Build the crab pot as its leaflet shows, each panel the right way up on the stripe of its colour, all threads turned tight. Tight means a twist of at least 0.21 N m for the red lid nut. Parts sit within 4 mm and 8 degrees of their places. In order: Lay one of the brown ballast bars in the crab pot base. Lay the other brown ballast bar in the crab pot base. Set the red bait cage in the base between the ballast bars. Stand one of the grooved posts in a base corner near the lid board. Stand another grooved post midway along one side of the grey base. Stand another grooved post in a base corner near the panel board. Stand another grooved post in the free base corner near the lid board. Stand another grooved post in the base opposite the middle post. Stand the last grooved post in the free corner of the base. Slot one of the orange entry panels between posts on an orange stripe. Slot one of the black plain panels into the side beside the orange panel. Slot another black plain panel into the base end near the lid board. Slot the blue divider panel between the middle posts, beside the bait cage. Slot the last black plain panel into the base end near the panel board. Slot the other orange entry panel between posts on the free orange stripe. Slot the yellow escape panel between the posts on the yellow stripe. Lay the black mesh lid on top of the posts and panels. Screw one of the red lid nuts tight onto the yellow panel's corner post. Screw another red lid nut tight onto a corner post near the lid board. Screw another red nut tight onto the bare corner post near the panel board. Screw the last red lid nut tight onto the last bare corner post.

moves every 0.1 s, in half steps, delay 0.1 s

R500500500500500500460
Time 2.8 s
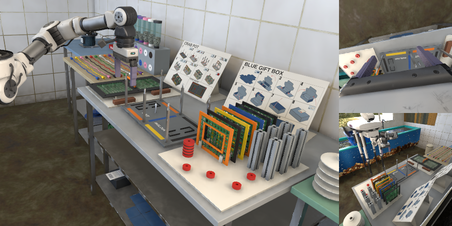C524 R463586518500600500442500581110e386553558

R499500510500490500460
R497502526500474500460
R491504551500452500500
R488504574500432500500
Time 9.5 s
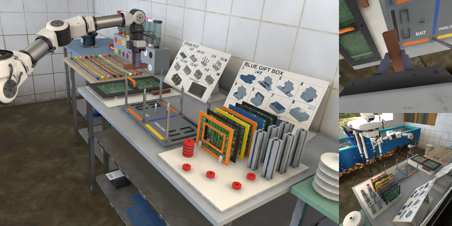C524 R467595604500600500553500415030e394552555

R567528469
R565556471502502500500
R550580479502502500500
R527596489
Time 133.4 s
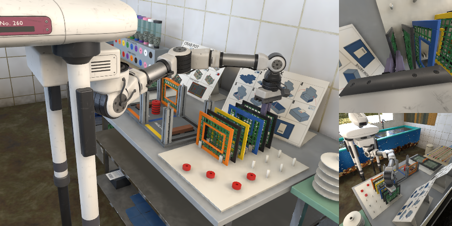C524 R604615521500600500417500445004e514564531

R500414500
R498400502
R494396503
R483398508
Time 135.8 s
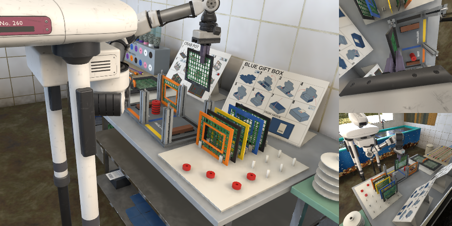C524 R540572550500600500414500449004e456545546

R500526500
R500534500
R500534500
R500528500
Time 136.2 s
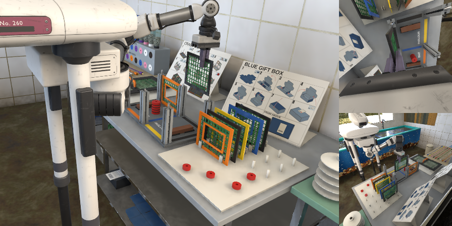C524 R540579550500600500414500449004e455548547

R500520500
R500514500
R500512500500502500500
R500508500
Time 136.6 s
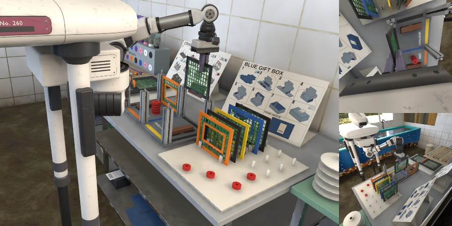C524 R540581550500600500414500449004e454550548

hold
hold
hold
R500516500
R500534500
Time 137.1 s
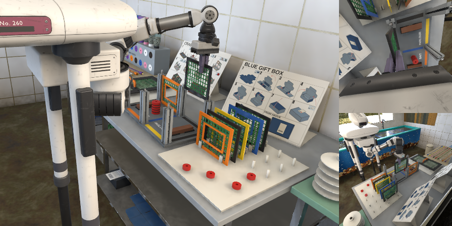C524 R540582550500600500414500449004e454551548

R500552500
R500564500
R498582500
R500594500
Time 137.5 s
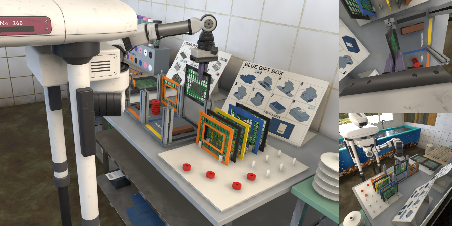C524 R540596550500600500414499449004e452557550

R500594500
R500584500
R500560500
R500538500
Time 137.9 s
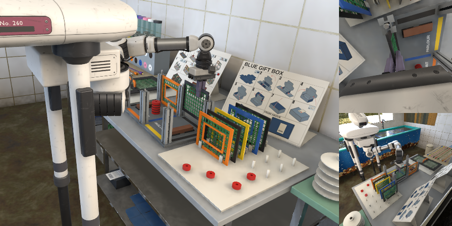C524 R540613550500600500414499449004e450566552

R500524500
R500516500
R500508502
hold
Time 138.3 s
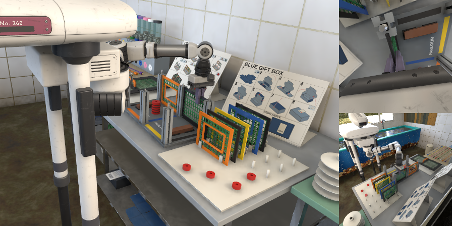C524 R540617550500600500414500449004e450568553

hold
R500502500502500500522
hold
R500502500500500500500
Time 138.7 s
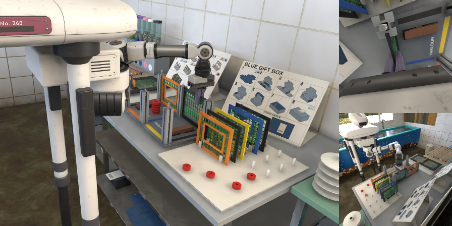C524 R540617550500600500414500449004e450568553

hold
hold
hold
R500498500
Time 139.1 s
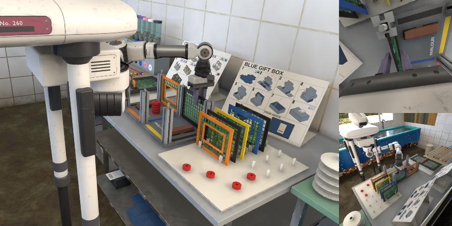C524 R540618550500600500414500449026e450568553

R500484500
R502464500
R508440495
R515424490
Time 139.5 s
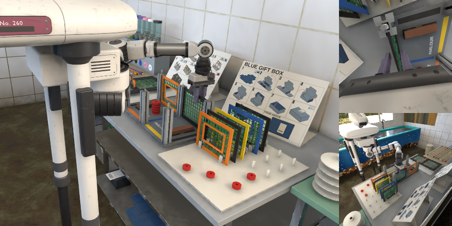C524 R540613550500600500414500449026e451564552

R534424478
R553436466500498500500
R570462456
R581486451500498500503
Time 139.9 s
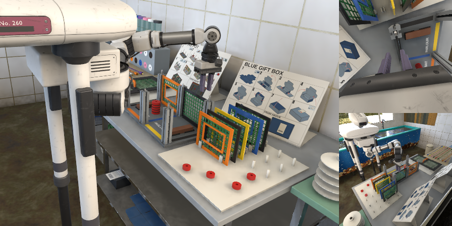C524 R550598544500600500414500448026e462557550

R585504447500498500500
R587514447
R587518447500498498500
R585520447
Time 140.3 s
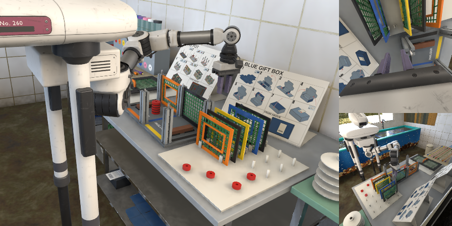C524 R566599534500600500415500447029e481556547

R583518447500498500500
R585518447502498500500
R581516449
R574516454500498498500
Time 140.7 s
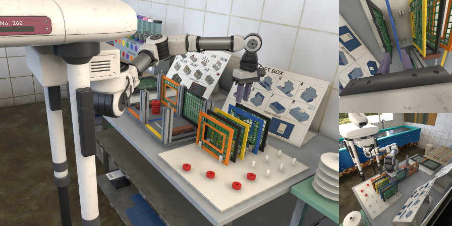C524 R584603522499600500416500446029e499558540

R557512466
R540508476500498500500
R521504488
R508502495
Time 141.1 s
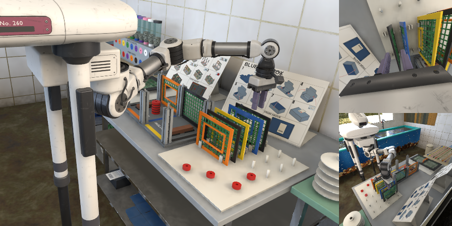C524 R595605515499600500417499445029e508559534

hold
hold
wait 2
R498500500
hold
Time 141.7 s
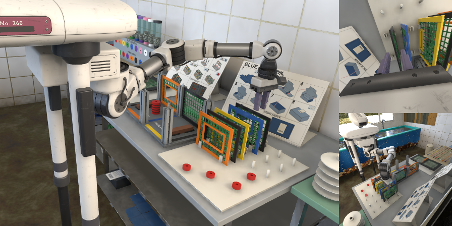C524 R595605515500600500417500445029e508559535

hold
hold
R500516502
R500534502
R500548500
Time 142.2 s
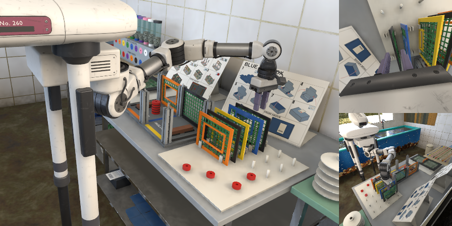C524 R595607516500600500417500445029e507560535

R502550500500500498500
R500544500
R500538500
R500522498
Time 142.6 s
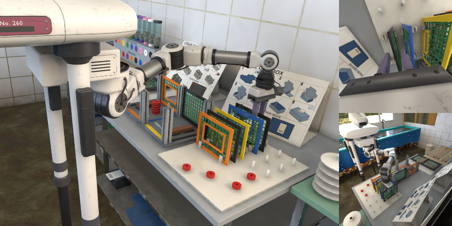C524 R595617516500600500417500445029e507565537

hold
R500500500
R500500500500500500471
hold
hold
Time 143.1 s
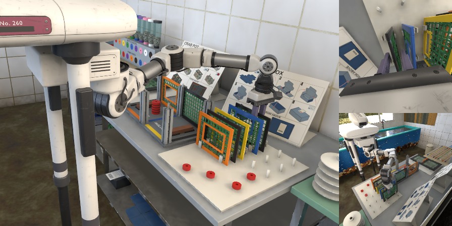C524 R595619515500600500417500445029e507565537

hold
hold
hold
hold
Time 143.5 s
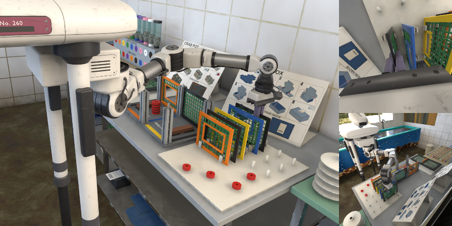C524 R595619515500600500417500445004e507565537

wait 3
R500478500
R500454500
R500424500
R500404500
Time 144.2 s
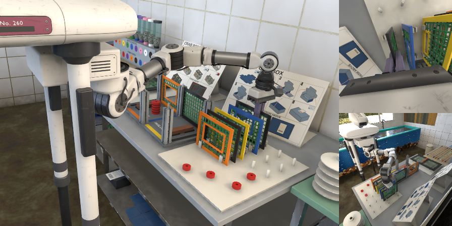C524 R595610515500600500417500445004e507561536

R498392502
R492390505500498500500
R481392514500492500500
R471396525500488500500
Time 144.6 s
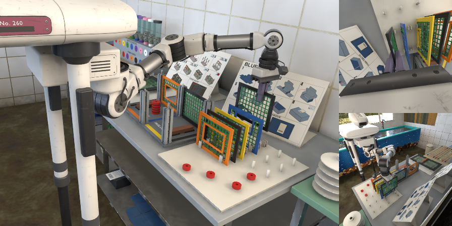C524 R594590516501600500417500444004e506551532

R454410541500482500500
R439428553500476500500
R426452562500472502500
R419470569500470502500
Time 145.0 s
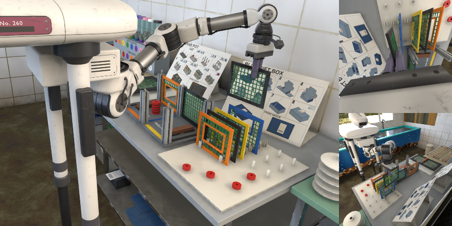C524 R583573525501600500426501432004e496543535

R415486573500468500500
R413494574500466500500
R413500572500466502500
R415500571500468502500
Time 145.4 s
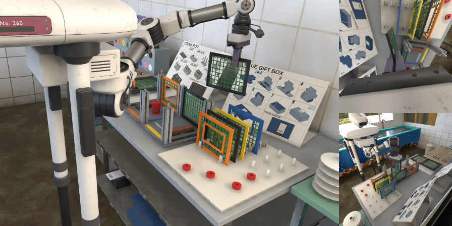C524 R566570541501600500445501417004e478541541

R415502573500468500500
R415502573500468500500
R415502573500466500500
R415500571500466500500
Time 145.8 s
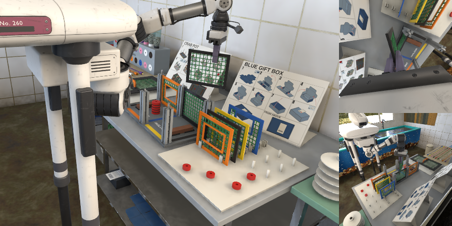C524 R548570556501600500466501406004e461542544

R413500572500468500500
R413500574500468502500
R413502574500466502500
R415502573500466500500
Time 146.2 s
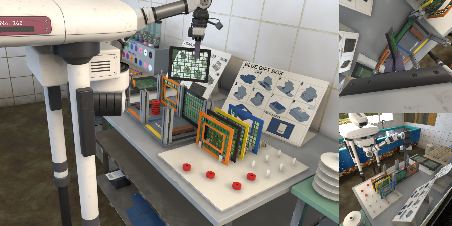C524 R530570572500600500490500401004e447542544

R413502574500468500500
R413500572500468500500
R415500571500468502500
R415502571500466502500
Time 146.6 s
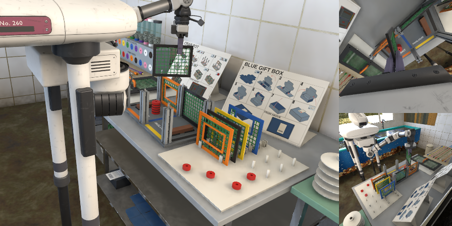C524 R512571587501600500514500401004e438543543

R413502574500466500500
R415500573500468500500
R417500569500468500500
R424502564502470502500
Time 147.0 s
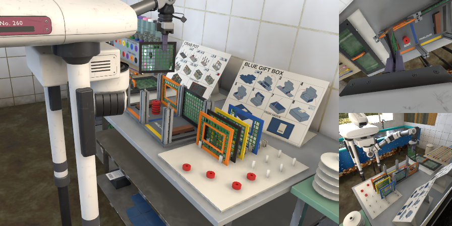C524 R494571603501600499537499407004e434545543

R441502551502478502500
R459500534500486502500
R480500516500492500500
hold
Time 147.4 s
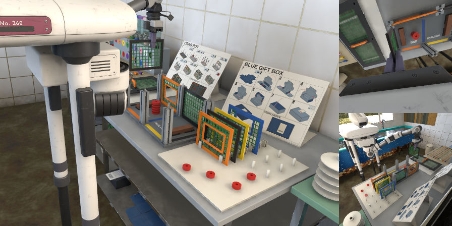C524 R483571613500600500551500414004e435545543

hold
R502498500
hold
R500502500
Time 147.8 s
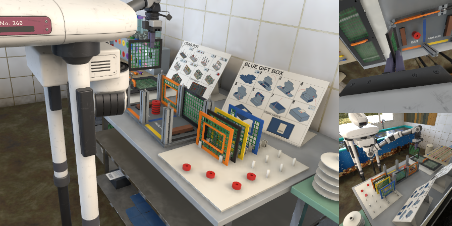C524 R483571613500600500551500414004e435545543

R498512498
R498524496
R498532498
R500534500
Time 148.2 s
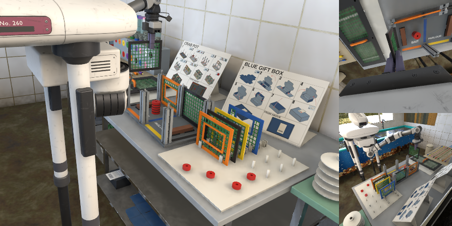C524 R482575612500600500551500414004e432547543

R500528500
R500520500
R500516500
R500512500
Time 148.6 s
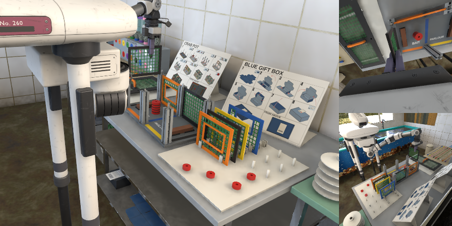C524 R482580612500600500551500414004e430549543

R500508500
hold
hold
hold
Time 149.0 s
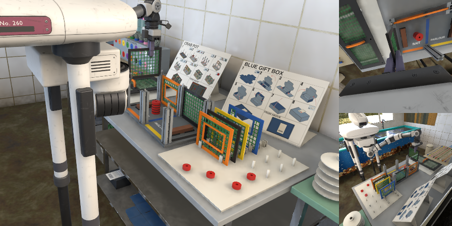C524 R482582612500600500551500414004e430550543

R500514500
R500534500
R500554500
R500566500
R498582500
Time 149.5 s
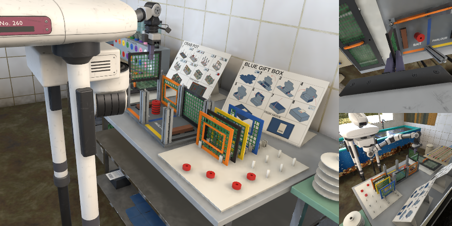C524 R482590612500600500551500414004e426554544

R498594500
R500594500
R500584500
R500560500
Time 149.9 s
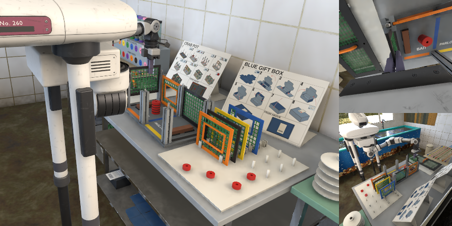C524 R482609612500600500551500414004e422563545

R500538500
R500522500
R500516500
hold
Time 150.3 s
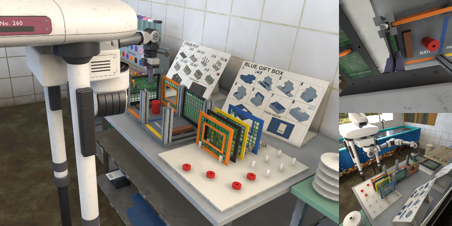C524 R482617612501600500551500414004e421566545

R500502500
hold
hold
R500502500500500500522
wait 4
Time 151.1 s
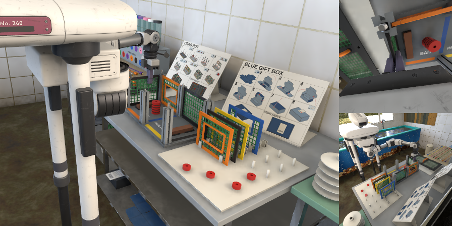C524 R482617612500600500551500414015e421567545

hold
R500488500
R500468500
R506444495500502500500
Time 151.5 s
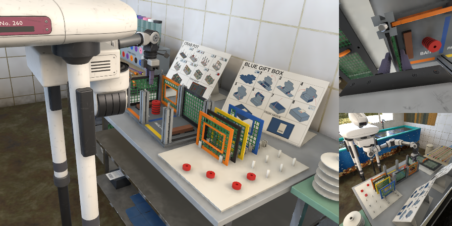C524 R482616612500600500551500414026e422565545

R515420486500506500500
R529414473500512500500
R547428455500520500500
R564452439500526500503
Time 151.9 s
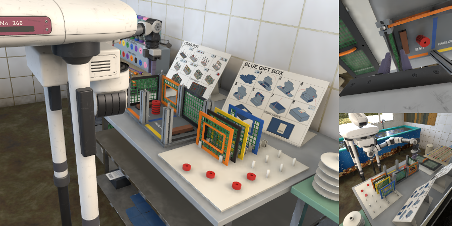C524 R486600608501600500546500411026e424557544

R575474430500530500500
R579492425500532500500
R580498423500532500500
R580500423500532500503
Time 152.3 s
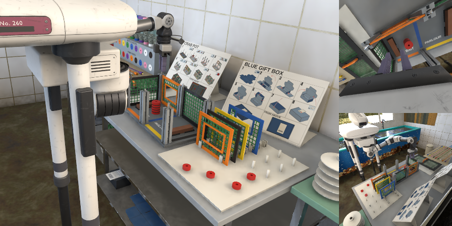C524 R502595593500600501525501403028e428555545

R580500423500534500500
R580500423498534500500
R579500425498532500500
R579500425500532500500
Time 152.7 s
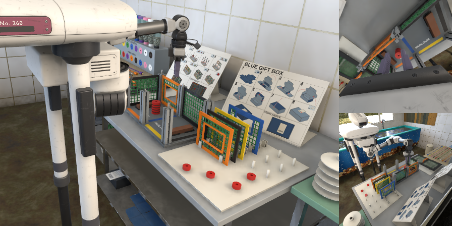C524 R519595577500600500501500400029e436554547

R580500423500532500500
R580500423498534500500
R579500425498534500500
R579500425500532500500
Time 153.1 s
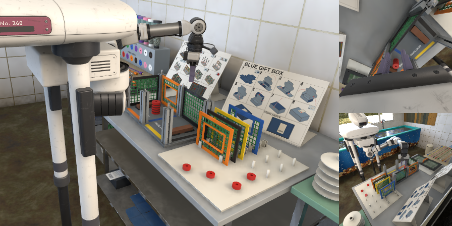C524 R535595561500600500477500403029e449553549

R580500423500532498500
R580500423500532498500
R579500425500532500500
R579500425500532500500
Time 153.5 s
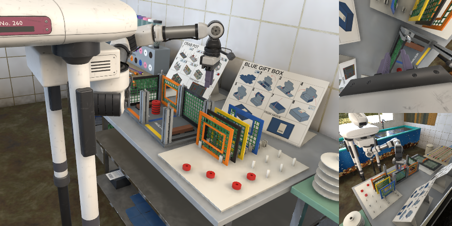C524 R552595544500600500455500411029e465553549

R580500423500534500500
R580500423500534500500
R579500425500532500500
R579502425500532500500
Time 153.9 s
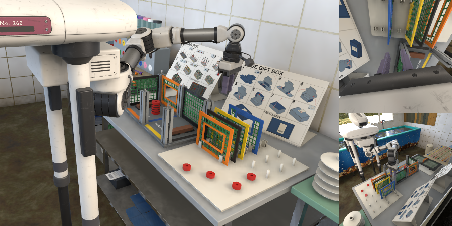C524 R568595528499600500434500425029e484553545

R579502425500532498500
R569512432498528498500
R553532448500522500500
R535544466500514500500
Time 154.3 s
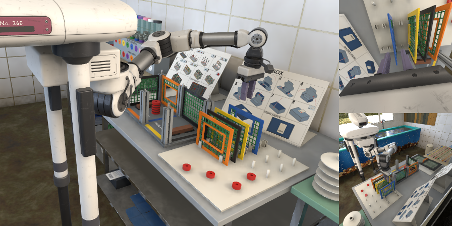C524 R583597513500600500420500440029e499555538

R516546484500508498500
R506534495
R500516500
hold
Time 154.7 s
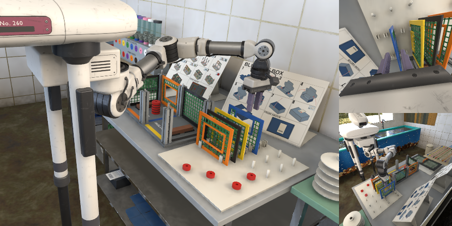C524 R587605510500600500417500445029e501558538

hold
R500516500
R500534500
R500548500
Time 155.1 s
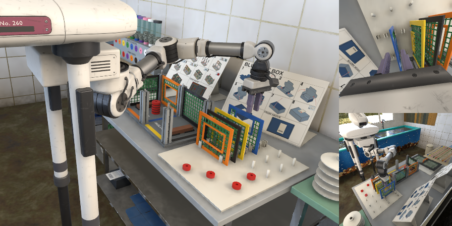C524 R587608510500600500417500445029e501560539

R500548500
R500544500
R500538500
R500524500
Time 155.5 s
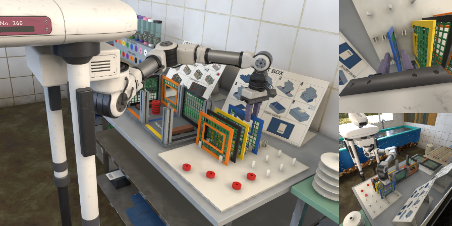C524 R587617510500600500417500445029e501564540

hold
hold
R500498500500500502471
hold
